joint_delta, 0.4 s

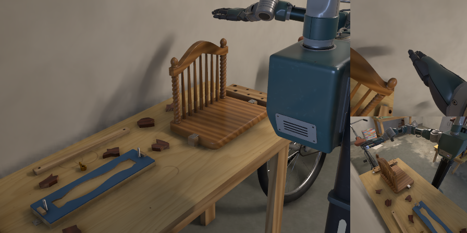R joints 80 81 -72 103 48 -44 47, 623 -417 1118, 49 -8 -87, 86 -14 49, 29, tips 56 104 75, 26 143 97, 4 153 102, -17 144 98, -40 123 85. Torso joints 695. Base. Camera -336 867 1558, 63 -63 -46, -72 -69 -5

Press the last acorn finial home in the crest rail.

R501535507497546519455500t500501499i500500500m500500500r500500501 B500500500
